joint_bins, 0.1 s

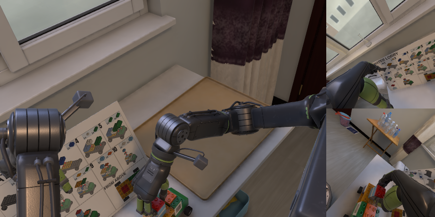R joints 52 8 -55 102 59 -84 -6, 398 99 127, -1 0 -100, 18 98 0, 25, tips 13 26 124, 23 65 125, 7 67 125, -10 43 56, -22 42 51. L joints 95 48 -59 97 70 -98 42, 532 250 365, 0 0 -100, -100 0 0, 96, tips 15 12 123, 21 -106 124, 4 -106 125, -13 -107 122, -28 -104 102. Torso joints 372. Base. Camera 116 385 835, 45 -59 -67, -84 -53 -9

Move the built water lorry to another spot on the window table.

129 128 128 128 129 128 127 31 125 112 132 129 134 130 129 134 130 128 128 128 128 128 128 128 128 128 128 128 128 128 255 128 128 128 128 128 128 128 128 128 128 128 128 128 128 128 128 128 128 128
